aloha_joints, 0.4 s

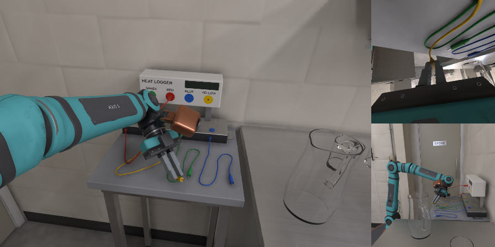R joints -13 6 103 -39 101 126, 627 -12 943, -27 -70 -66, 94 -34 -2, 11. Camera 228 -247 1374, 77 40 -50, 48 -88 3
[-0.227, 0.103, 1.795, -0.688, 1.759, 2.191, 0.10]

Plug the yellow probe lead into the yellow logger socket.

[-0.152, 0.043, 1.875, -0.717, 1.730, 2.166, 0.00]
